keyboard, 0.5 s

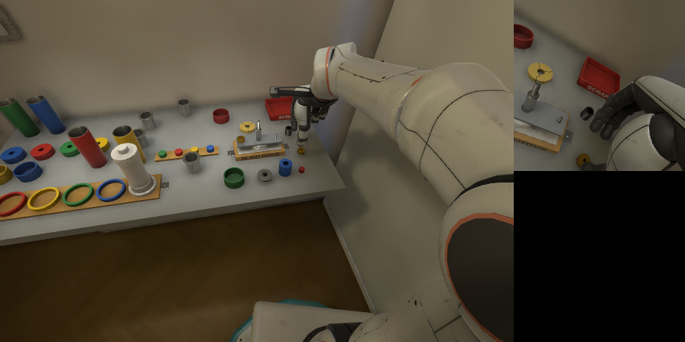R 129 472 578, 0 100 0, 2 0 100, 47, tips 21 32 177, 33 101 178, 9 100 178, -14 57 94, -30 56 84. Base. Camera 556, 0 74 67, 100 0 0

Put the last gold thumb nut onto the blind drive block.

> d20 f28 s1
